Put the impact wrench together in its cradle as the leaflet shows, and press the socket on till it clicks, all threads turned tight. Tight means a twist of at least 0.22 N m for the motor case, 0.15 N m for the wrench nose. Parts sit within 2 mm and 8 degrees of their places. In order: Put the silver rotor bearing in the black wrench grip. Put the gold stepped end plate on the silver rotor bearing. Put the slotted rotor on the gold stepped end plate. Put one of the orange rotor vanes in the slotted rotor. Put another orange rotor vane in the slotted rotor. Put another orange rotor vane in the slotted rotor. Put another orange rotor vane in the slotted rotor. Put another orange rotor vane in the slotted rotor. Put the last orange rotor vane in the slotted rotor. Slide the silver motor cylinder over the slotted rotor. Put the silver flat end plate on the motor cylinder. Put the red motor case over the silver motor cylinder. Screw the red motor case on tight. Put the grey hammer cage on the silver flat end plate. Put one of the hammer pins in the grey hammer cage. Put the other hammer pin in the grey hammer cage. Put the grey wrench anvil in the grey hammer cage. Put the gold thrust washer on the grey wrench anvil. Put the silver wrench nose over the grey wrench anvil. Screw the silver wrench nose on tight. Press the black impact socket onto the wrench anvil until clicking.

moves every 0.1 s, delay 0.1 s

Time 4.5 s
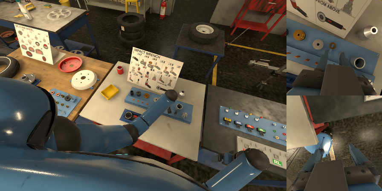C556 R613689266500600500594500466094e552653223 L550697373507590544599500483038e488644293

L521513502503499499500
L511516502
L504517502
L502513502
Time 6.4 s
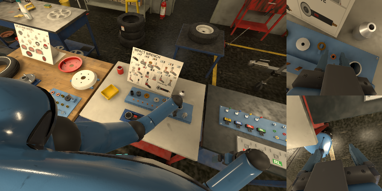C556 R614689265500600500594500466094e552653223 L559706373508588547599499484038e496640296

L502510501
L503515500
L503512500500500501500
hold
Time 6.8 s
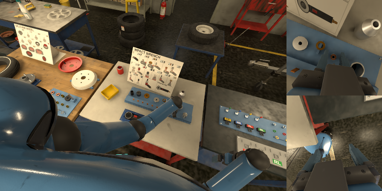C556 R614689266500600500594500466094e552653223 L559710373508588547599500484038e497640296

L502502501
L501502501500500500462
hold
hold
L502502501
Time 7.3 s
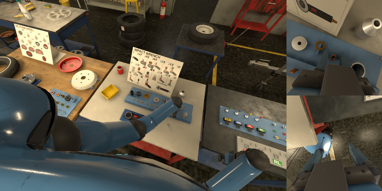C556 R614689266500600500594500466094e552653223 L559710373508588547599500484034e497639297

hold
hold
hold
hold
L494490498
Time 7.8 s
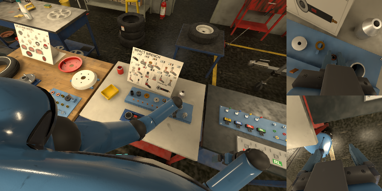C556 R614689266500600500594500466094e552653223 L559710373508588547599500484021e497639297

L484478495
L472476492
L461480489
L450485485
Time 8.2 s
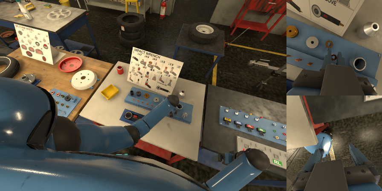C556 R614689266500600500594500466094e552653223 L550701370508588547599500484021e489644291

L443488482
L440490481
L439492482
L439494482
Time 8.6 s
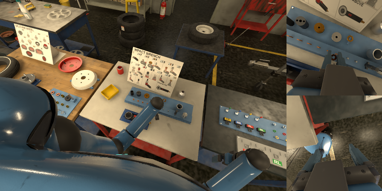C556 R614689266500600500594500466094e552653223 L524695362508588547599499484021e471652278

L439496481
L440498481
L441501481
L447505484
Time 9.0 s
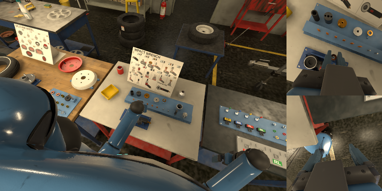C556 R614689266500600500594500466094e552653223 L497693354508588547599499484021e456653260

L456509487
L469513490
L480515493
L490515497
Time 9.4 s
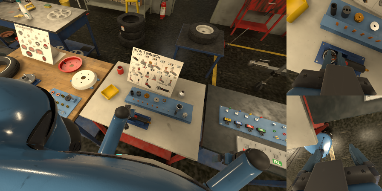C556 R614689266500600500594500466094e552653223 L480697348508588547599500484021e453651246

L498514500
L501510501
L502507501
hold
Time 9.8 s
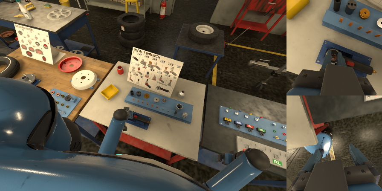C556 R614689266500600500594500466094e552653223 L478702348508588547599500484021e453650243

L502503501
hold
hold
hold
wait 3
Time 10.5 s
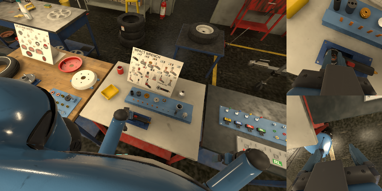C556 R614689266500600500594500466094e552653223 L478703348508588547599500484021e453650244

hold
L501501501
L500501501
L500503501
L501505501
L502505501
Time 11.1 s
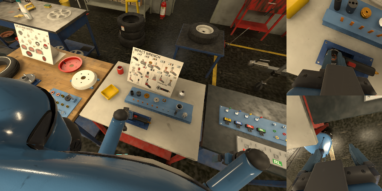C556 R614689266500600500594500466094e552653223 L477704348508588547599500484021e454650244

L502505501
L502504500
L501503500
hold
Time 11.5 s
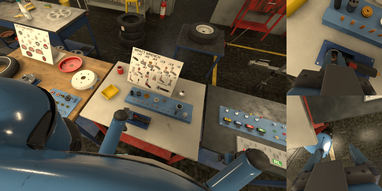C556 R614689266500600500594500466094e552653223 L477705348508588547599500484021e454650244

hold
hold
L502500500500500500510
L502500500500500500504
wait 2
L502500501
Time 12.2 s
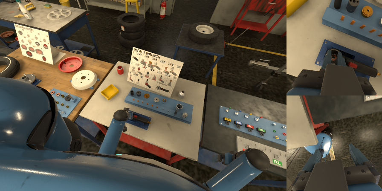C556 R614689266500600500594500466094e552653223 L477705348508588547599500484021e454650244

hold
hold
hold
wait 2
L501492500
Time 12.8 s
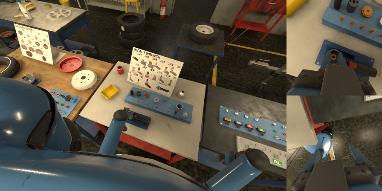C556 R614689266500600500594500466094e552653223 L477705348508588547599500484025e454650244

L502483501500499500537
L505480505499498500500
L509482510497496501500
L514488516494492501500
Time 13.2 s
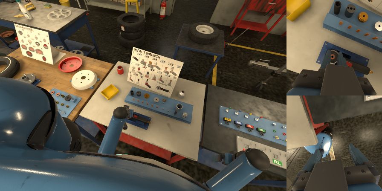C556 R614689266500600500594500466094e552653223 L478698350507588547599500486029e454651245

L519494523493489501500
L523500529491487501500
L526503532489485500500
L528505533489484499500
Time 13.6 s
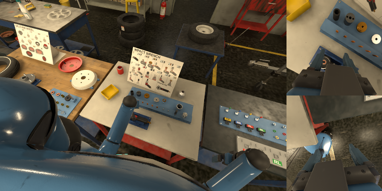C556 R614689266500600500594500466094e552653223 L487696360498593536600500504062e458653263

L528506533489484498500
L527507533489484497500
L527508533490484497500
L527508533490484497500
